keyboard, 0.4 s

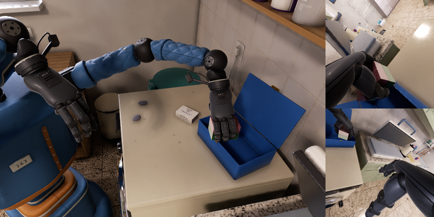R -221 373 408, 0 100 0, 83 0 -56, 96, tips 17 -13 122, 29 106 124, 6 107 125, -18 107 121. L 181 526 521, 19 98 0, -1 0 100, 50, tips 17 -13 124, 27 -80 124, 6 -80 124, -15 -79 121. Camera 1516, 0 64 77, 100 0 0

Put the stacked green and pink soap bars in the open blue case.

L> d39 f2 w26 q16 x15 thumb -1 1 0
